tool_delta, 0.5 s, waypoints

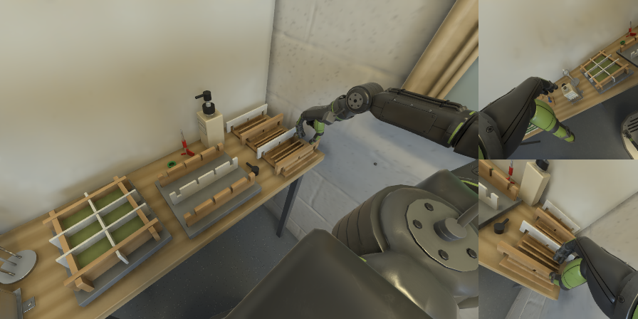R 224 476 542, -2 100 1, -62 -2 79, 26, tips 15 27 124, 23 67 125, 6 68 125, -10 40 66, -21 39 60. L -347 164 -77, 0 100 0, 66 0 -75, 96, tips 15 12 123, 21 -106 124, 4 -106 125, -13 -107 122, -28 -104 102. Base. Head -41 47. Camera 1341, 0 73 68, 100 0 0

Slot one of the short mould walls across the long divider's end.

R493499511500500500499t500501500i500500500m500500500r500500500l500500500 L500500500500500500500 B500500500
